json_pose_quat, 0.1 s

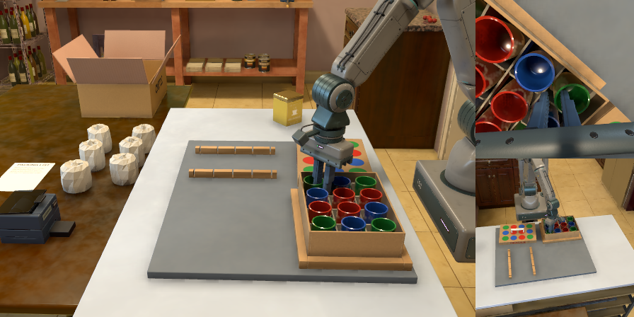R 457 110 83, 3 -3 -100, 70 -71 4, 17. Base. Camera 613 1116 632, 3 -90 -43, -100 -4 0
{"arm": {"position": [0.457, 0.110, 0.083], "rotation": [0.020, 0.925, 0.379, 0.009], "gripper": 0.017}, "base": [0.000, 0.000, 0.000]}

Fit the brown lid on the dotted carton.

{"arm": {"position": [0.457, 0.110, 0.092]}}
